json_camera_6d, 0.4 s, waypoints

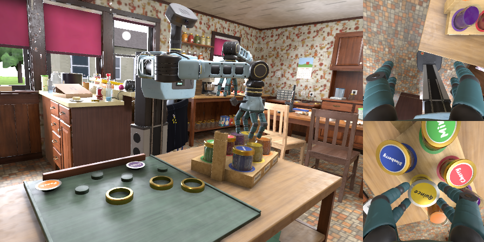R 245 41 873, -6 98 20, -40 -21 89, 53, tips 19 -34 131, 19 35 131, -19 35 131, -19 -34 131. L 233 -141 1217, -5 98 19, -58 13 -80, 112, tips 19 66 131, 19 -66 131, -19 -66 131, -19 66 131. Base. Camera 340, 5 -98 -19
{"right": {"position": [0.245, 0.041, 0.873], "rotation": [-0.915, 0.025, -0.402, -0.398, -0.207, 0.894], "gripper": 0.053, "thumb": [0.019, -0.034, 0.131], "index": [0.019, 0.035, 0.131], "middle": [-0.019, 0.035, 0.131], "ring": [-0.019, -0.034, 0.131]}, "left": {"position": [0.233, -0.141, 1.217], "rotation": [0.814, 0.152, -0.561, -0.579, 0.129, -0.805], "gripper": 0.112, "thumb": [0.019, 0.066, 0.131], "index": [0.019, -0.066, 0.131], "middle": [-0.019, -0.066, 0.131], "ring": [-0.019, 0.066, 0.131]}, "base": [0.000, 0.000, 0.000]}

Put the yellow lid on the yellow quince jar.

{"right": {"position": [0.273, 0.054, 0.880], "rotation": [-0.873, 0.046, -0.486, -0.485, -0.192, 0.853], "gripper": 0.050, "thumb": [0.019, -0.033, 0.131], "index": [0.019, 0.034, 0.131], "middle": [-0.019, 0.032, 0.131], "ring": [-0.019, -0.033, 0.131]}, "left": {"position": [0.233, -0.141, 1.218], "rotation": [0.814, 0.152, -0.561, -0.579, 0.127, -0.805], "gripper": 0.112, "thumb": [0.019, 0.066, 0.131], "index": [0.019, -0.066, 0.131], "middle": [-0.019, -0.066, 0.131], "ring": [-0.019, 0.066, 0.131]}, "base": [0.000, 0.000, 0.000]}
